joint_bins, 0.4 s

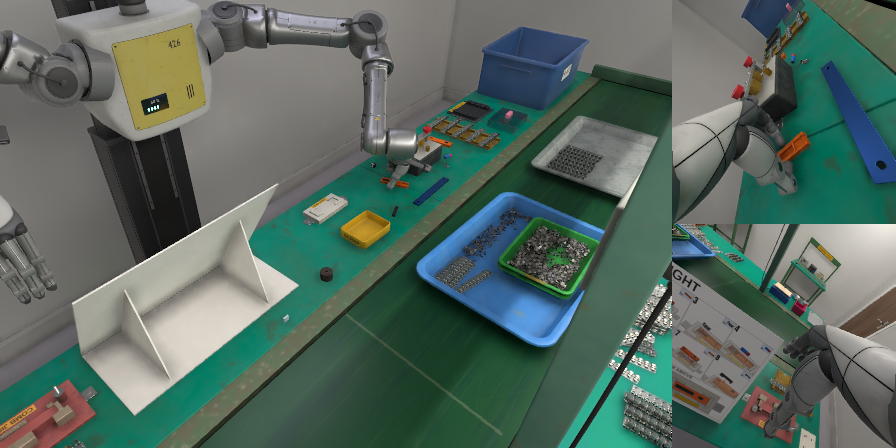R joints 9 134 -28 130 89 -20 43, 494 -501 1049, 0 0 -100, 100 0 0, 104, tips 9 -10 133, 25 112 135, 7 113 135, -11 113 131. L joints 71 60 -98 97 85 -99 157, 549 427 765, -25 -6 -97, 34 -94 -3, 15, tips 16 -28 122, 18 -72 124, 7 -47 80, -11 -43 72. Torso joints 667. Base. Camera 1193 -588 1552, -51 59 -62, 76 65 0

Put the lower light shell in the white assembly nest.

128 128 128 128 128 128 128 255 128 128 128 128 128 128 128 128 128 128 128 128 128 128 128 127 128 128 128 14 129 125 128 128 132 128 128 128 128 128 128 128 128 128 128 128
